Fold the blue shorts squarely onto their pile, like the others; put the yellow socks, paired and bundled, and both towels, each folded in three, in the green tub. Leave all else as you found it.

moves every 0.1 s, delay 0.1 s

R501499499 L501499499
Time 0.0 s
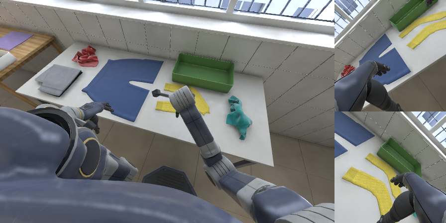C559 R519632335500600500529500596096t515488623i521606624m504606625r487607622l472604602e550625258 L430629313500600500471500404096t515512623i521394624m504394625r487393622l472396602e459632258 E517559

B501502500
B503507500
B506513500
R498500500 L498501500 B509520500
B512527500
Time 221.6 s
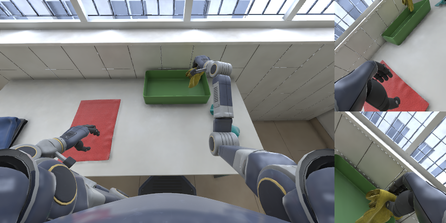C558 R545624399491592539482460590009t509533624i520556626m502558626r487555622l472550609e557620284 L417638294503600508470509405052t515487624i521420625m504420625r488419622l472417609e458632234 E500558

R518519539501511500500
R515525534501510499500
R511529526501509499500
R505535515501506500500
R502538506
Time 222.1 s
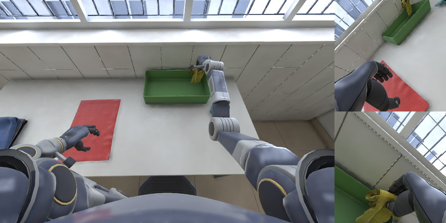C558 R554637418499591540498460591009t509533624i520555626m502558626r487555622l472550609e556611295 L417638294502600508470509405052t515487624i521420625m504420625r488419622l472417609e458632234 E500558

R501533501
R501524500500501500500
R500513499
hold
hold
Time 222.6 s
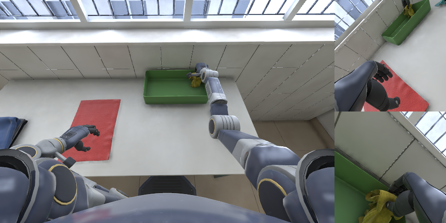C558 R554651419499591540499460591009t509533624i520555626m502558626r487555622l472550609e556609297 L417638294502600508470509405052t515487624i521420625m504420625r488419622l472417609e458632234 E500558

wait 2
R500503496499500500500
R500508493498500500500
R501512490497500500500
R501514488495500500500
R501515486495500500500
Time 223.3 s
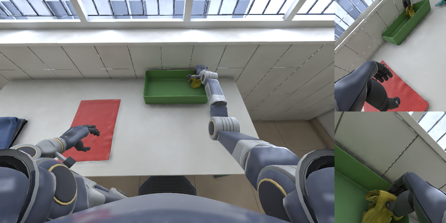C558 R554654416499593538499462593009t509533624i520555626m502558626r487555622l472550609e556611295 L417638294503600508470509405052t515487624i521420625m504420625r488419622l472417609e458632234 E500558

R500515485495500500500
R500514484494501500500
R500513484494501500500
R501513483494500500500
R501512483494500500500
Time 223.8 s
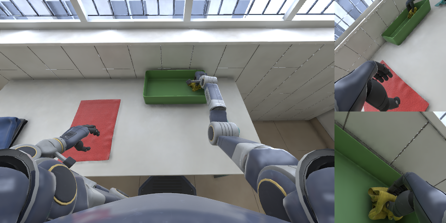C558 R554663408500596528499472596009t509533624i520555625m502557626r487555622l472550609e555614291 L417638294503600508470509405052t515487624i521420625m504420625r488419622l472417609e458632234 E500558

R501509486496500500500
R500506490497500500500
R500504494
Rt510536485
hold
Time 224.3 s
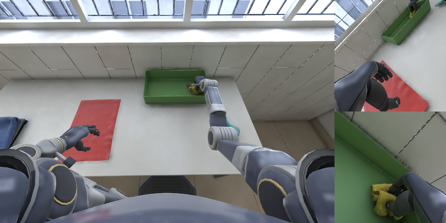C558 R554667402500598521499479598009t509532624i520555625m502557626r487555622l472550609e555617288 L417638294503600508470509405052t515487624i521420625m504420625r488419622l472417609e458632234 E500558

Rm502488495
Ri499482492
hold
Rt509536485
Rt507528490i493489495m501493497r500501499l499504501
R500499499t506506498i494507500m501507499r500512500l498516502
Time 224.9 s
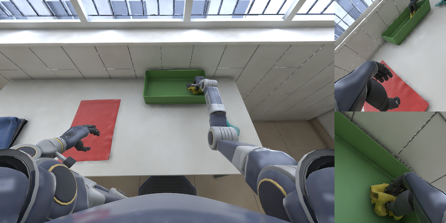C558 R554667402500598521499479598008t510531625i528551624m503557626r487555622l472550609e555617288 L417638294503600508470509405052t515487624i521420625m504420625r488419622l472417609e458632234 E500558

Rt505487500i497522501m500517499r500517500l499525500
R501498499t506482500i498523500m500514499r500520500l501522499
Rt504482499i498521499m500516499
Rt501492499i498509499m500510500r500506500l501507499
R500498499t500499500i500502500m500504500
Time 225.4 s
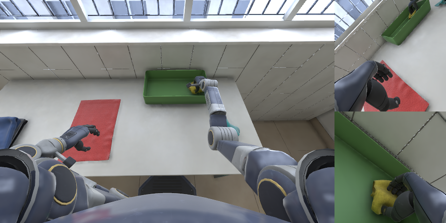C558 R554667402500598521499479598044t515516624i521577625m504574625r487577622l472577610e555617288 L417638294503600508470509405052t515487624i521420625m504420625r488419622l472417609e458632234 E500558

R500497499i500498501m500499501
hold
R500498499t500501500
hold
R500498499
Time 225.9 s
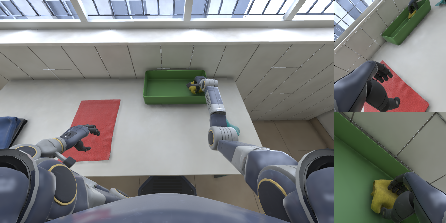C558 R554666402500598521499479598048t515515624i521578626m504578625r487578622l472580609e555617288 L417638294503600508470509405052t515487624i521420625m504420625r488419622l472417609e458632234 E500558

R500494498
R500489497
R500483497
R500478496
R500475495
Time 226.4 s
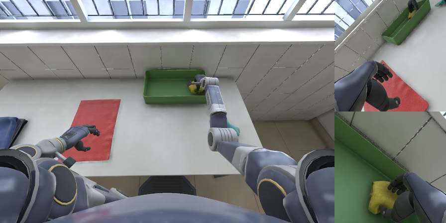C558 R554662401500598521499479598047t515515624i521578626m504578625r487578622l472580609e555618287 L417638294503600508470509405052t515487624i521420625m504420625r488419622l472417609e458632234 E500558

R500475494
R500475494
R499475494
R499475494
R498476493
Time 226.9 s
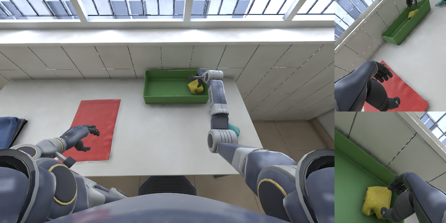C558 R554649399500598521499479598047t515515624i521578626m504578625r487578622l472580609e555619286 L417638294503600508470509405052t515487624i521420625m504420625r488419622l472417609e458632234 E500558

R498480494
R499486495
R500492497
R500497499
hold
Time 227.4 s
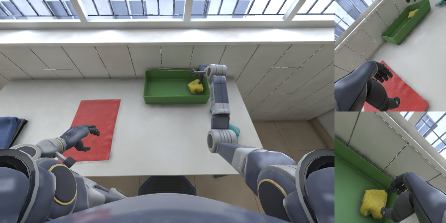C558 R553640396500598521499479598047t515515624i521578626m504578625r487578622l472580609e555619286 L417638294503600508470509405052t515487624i521420625m504420625r488419622l472417609e458632234 E500558

hold
hold
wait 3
R498498489500499500500t500505500i500494500m500495500r500495500l500495500 L504500499t500494500i500506500m500505500r500506500l500505500e499499489
R496498477 L508501500500499500500i500510500r500511500l500510500
R493497464499498500500i500494500m500495500r500495500l500495500 L513501499t500495500i500505500m500505500r500505500l500505500
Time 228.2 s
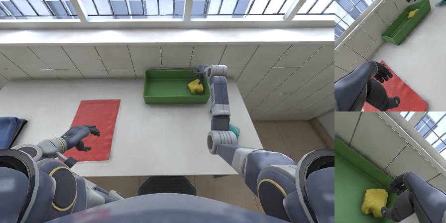C558 R553639393499598521498479598042t515518624i521575626m504575625r487575622l472577609e555619285 L418638294503600508470508405046t515484624i521423626m504423625r488422622l472421610e458632232 E500558

R492497456t499504500m500496500r500496500l500496500 L516502498500498500500t500496500i500505500m500505500r500505500l501504500
R491498453499498500500i500498500 L518504498501498500500t500496500m500505500l501502500
R491499453498497500500t500503500i500497500 L519504498501498500500t500496500
R491499453498497500500t501509498i500494499m500497499 L520504498500498500500t500498500i500502500m500501500
R491499453498497500500t500501500i501500500m500500499 L520505499500498500500t501492499i500505499m500503499
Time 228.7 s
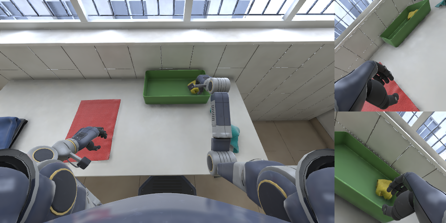C558 R548638370499598519494481598031t515523624i521569626m504570625r487570622l472572609e554628268 L427640294502600508474509404033t515478624i521430626m504430625r488429622l473427610e461628218 E500558

R491500453498498500500i500502500m500501500 L521505499t500498500i500501500m500501500
R491501453498498500500 L522506498500498500500i500498500
R491502453498499500500 L523506497
R491504453497499500500 L523506496501498500500m500499500
R491506453 L524506496501498500500t500501500e500478470
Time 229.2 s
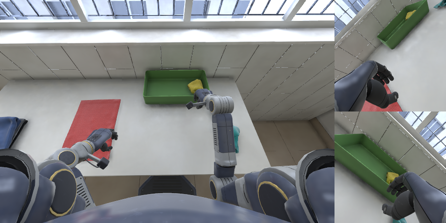C558 R543639345499599517491483598031t515524624i521570625m504570625r487570622l472572609e554633247 L439643293502600508477508403030t515475624i521430625m504431625r488430622l473427610e465620203 E500558

R491507453498499500500 L525507495500498500500e494477470
R491508454498499500500 L525508495500498500500e498478474
R491510454498499500500 L526508494501498500500e505478479
R491512454498499500500 L527509494501498500500
R491513454498498500500 L527509494500498500500
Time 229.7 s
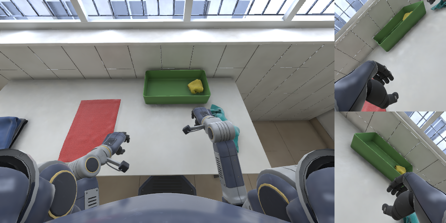C558 R538643319498599513489487599031t515524624i521570625m504570625r487570622l472572609e557630221 L453648291501600508481508402031t515476624i521430625m504430625r488430622l473427610e465608189 E500558

R491514455498498500500e508472448 L528509493500498500500
R491516455498499500500 L529510493500498500500e510478487
R491517455498499500500 L530511493500498499500e503481488
R491517457498499500500 L529510493500498499500e500485489
R493514466 L524508494e499489492
